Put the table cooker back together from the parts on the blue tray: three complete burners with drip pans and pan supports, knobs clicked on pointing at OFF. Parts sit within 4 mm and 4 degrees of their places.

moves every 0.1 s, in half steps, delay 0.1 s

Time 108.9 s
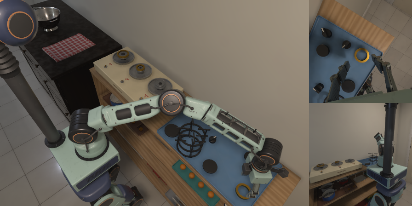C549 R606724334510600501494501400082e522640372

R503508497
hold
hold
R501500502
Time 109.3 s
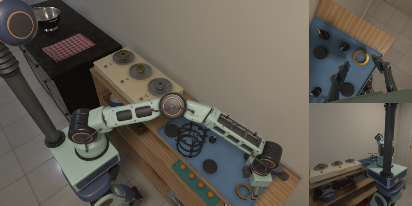C549 R607726333510599500493501400082e522642371

hold
hold
hold
R500524500
R500546500
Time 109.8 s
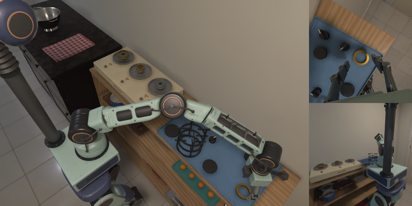C549 R607727333511599500493501400082e522641371

R499552498e509526505
R499540498
R498528501
R501516502
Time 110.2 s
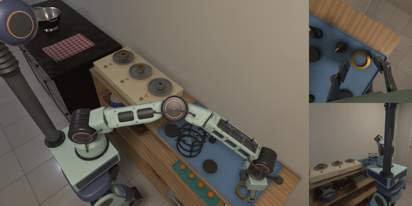C549 R607737333510599500493501400082e524646372

R500508500
hold
hold
R500500500500500500460
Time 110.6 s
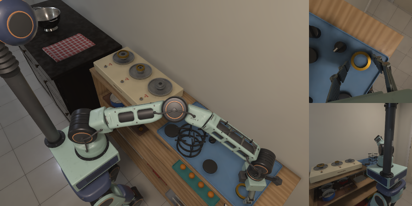C549 R607738333510599500493501400082e524647372

R500500500500500500460
R500500500500500500460
R500500500500500500460
R500500500500500500490
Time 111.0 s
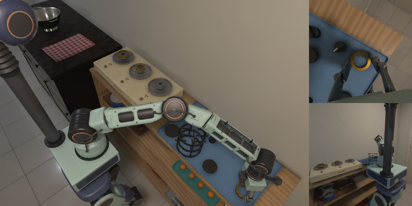C549 R607738333511599500493501400068e524647372

R500500500500500500490
R500500500500500500490
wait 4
R501484502
R500466504
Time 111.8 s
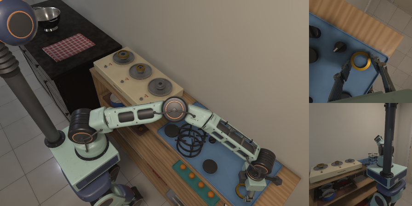C549 R607738333510599500493501400068e524646372

R489442516500496500500
R480426529500494500500
R470420546500492500500
R461422559501490502500e463432554
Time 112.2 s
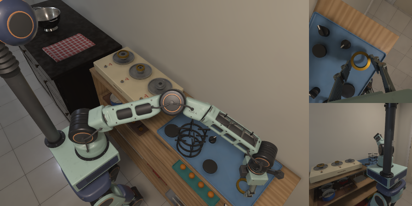C549 R605727336511599500495501400068e521639375

R455426566501488502500e456434559
R452430569499488503500
R451436572499488503500
R449438573501486502500
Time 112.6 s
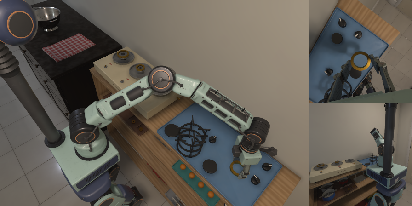C549 R594709352511599501505501400068e508619390

R447442574501486502500
R446444574501488502500
R444448577501488502500e435454535
R443452578501486502500
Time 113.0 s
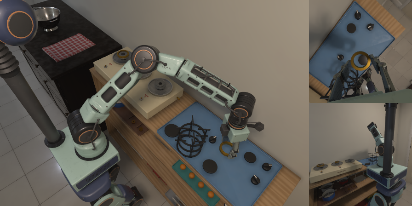C549 R582697368511599503515501401068e493607398

R443456578499486503500
R439460580499486503500
R435472581501486502500
R434482582501486502500e430468514
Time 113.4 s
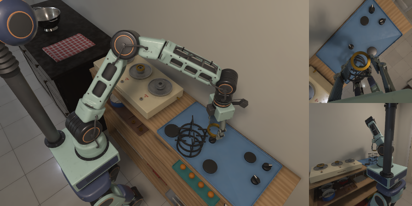C549 R570689383510599503525501403068e480599402

R436496583501486502500
R440510588501486502500
R440518588501486502500
R443520589500486500500
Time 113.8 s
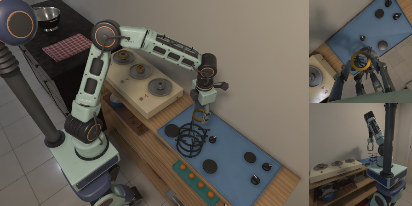C549 R554688404509599505536501407068e463592404

R446520590500486500500e459496516
R447520592501486502500
R449522593501486502500
R449522593500486500500
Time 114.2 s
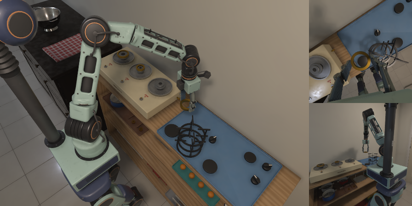C549 R542693424508600505546501411068e455592408

R451522592500488500500
R449520593501488502500
R452520594503486501500e476514530
R452522594502486499500
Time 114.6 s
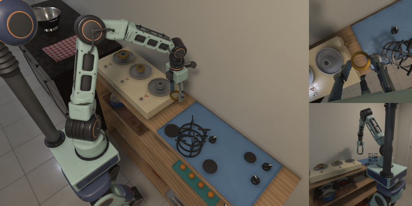C549 R532697442507600505553501415068e451593411

R450522594500488500500
R453520591500488500500
R454522588503488501500
R461520579503492501500
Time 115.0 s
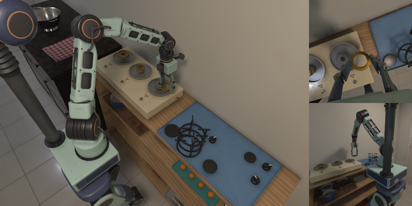C549 R521702463507600506561500421068e446597419

R469516559502494499500
R478512540500494500500e489514520
R488506523e493510514
R494504511
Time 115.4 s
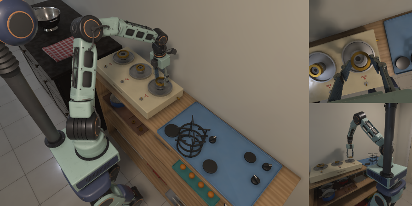C549 R514706476506600506565501424068e444602425

R497502503
hold
hold
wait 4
R500508500502500499500
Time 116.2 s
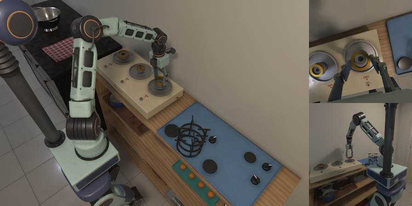C549 R513706478506600507566501425068e443602426

R500518500
R500522500
R500520500
R500518500
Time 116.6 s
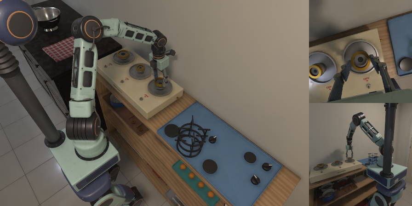C549 R513710478506600507566501425068e444603427

R500514500
R500508500
hold
hold
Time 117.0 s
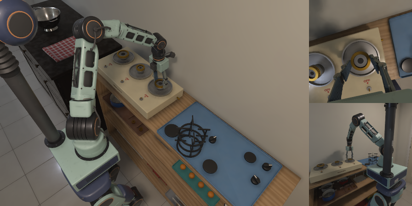C549 R513713478507600508566501425068e444604428

R499502498500500500512
hold
R500502500
hold
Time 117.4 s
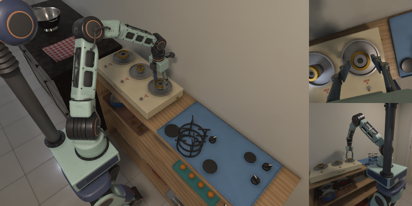C549 R513713478507600507566501425080e444604428

R500488500
R501470497
R504456489500504500500
R507452475502512499500
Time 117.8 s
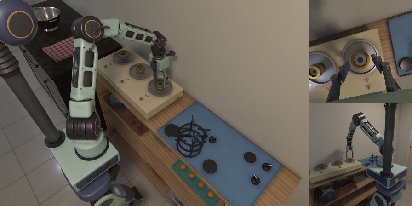C549 R513707477507599507565501424080e443602425

R514456457503520497500
R519464435503528497500e484472463
R524478421502532495500e484474463
R526494416502534495500e487478466
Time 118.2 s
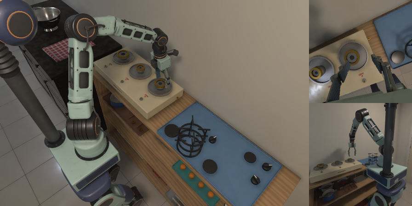C549 R517700464511599508549502413080e440595417

R524506417502536495500e490484474
R523518420501536493500e491490484
R523526424499536494517
R520532428499536494500
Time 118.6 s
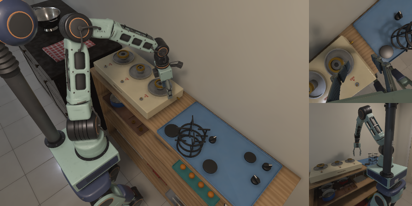C549 R522703448517598507527502404080e439593413

R521538429499534492500
R519542428499534492500
R519544430499536494500
R519550428499536494500
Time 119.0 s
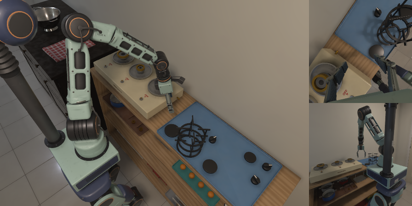C549 R527712430523597500496501400097e441594415

R519552430499534492500
R517548435497532493500
R513542446498526495500e522524530
R509532461498518496500
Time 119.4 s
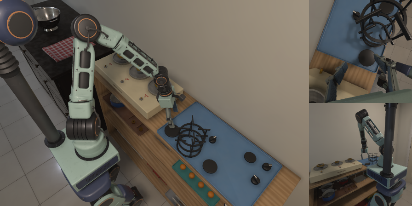C549 R531723416527596493473501404097e446599421

R507522475499510498500
R503514488500504500500
R502508495500502500500
hold
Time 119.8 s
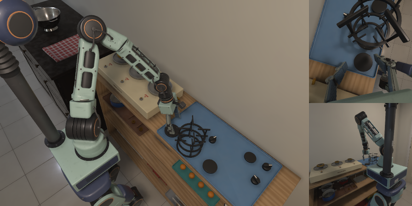C549 R532727413527596492468501405097e449600422

hold
hold
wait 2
R493510499500494500500
R485522500500488500500
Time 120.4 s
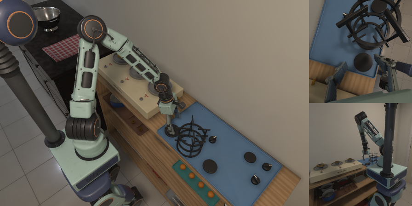C549 R532728413527596492469501405097e449600422

R485536500501488502500
R488542499501490502500
R496538500
R497530499
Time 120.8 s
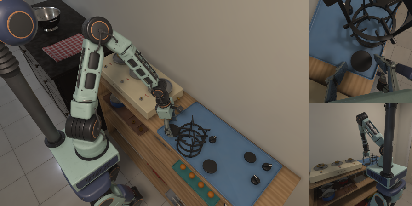C549 R530736413527596494476501403097e456600420

R499522498
R500514500
R500506500
R500502500
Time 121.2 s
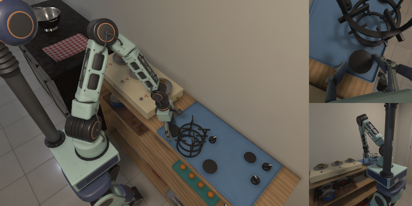C549 R530739413527596494476501403097e458601421

hold
R500500500500500500460
R500500500500500500460
R500500500500500500460
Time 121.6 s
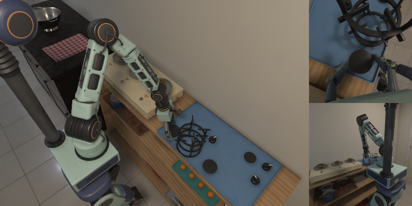C549 R529739413527596494476501403088e459601420

R500500500500500500460
R500500500500500500490
R500500500500500500490
R500500500500500500490
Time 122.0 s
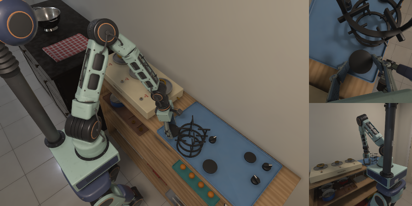C549 R530739413527596494476501403083e459601421

hold
hold
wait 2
R500484500
R497464503
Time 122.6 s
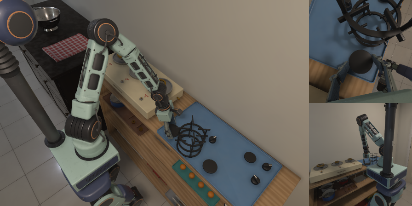C549 R529739412527596494476501403083e458601420

R491444515500494500500
R484430527500490500500
R473426547500486500500
R463428565499482498500e414482483
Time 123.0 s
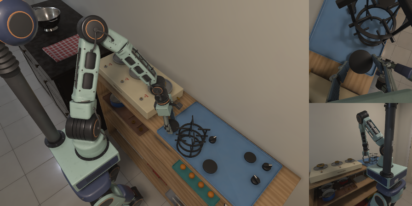C549 R527728415527596496480501402083e448597418

R455436577499478498500e417488484
R451446583500478500500
R449456586500478500500
R447462592500476500500
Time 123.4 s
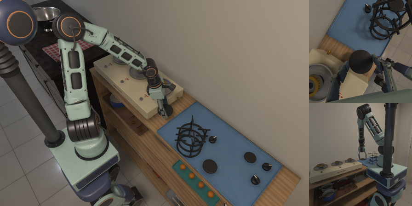C549 R518714431528596500495501400083e431594414

R447466592502476499500
R448468591503476501500
R447472593501476502500
R445474594500476500500e472510506
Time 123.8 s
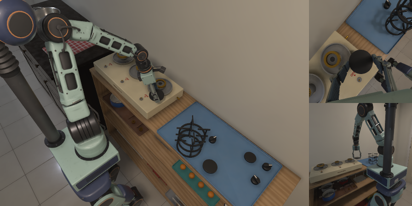C549 R504706453527596505515501401083e420594411

R445478594500476500500e475512509
R445480594503474501500e483512510
R446482596503474501500
R446482596502474499500
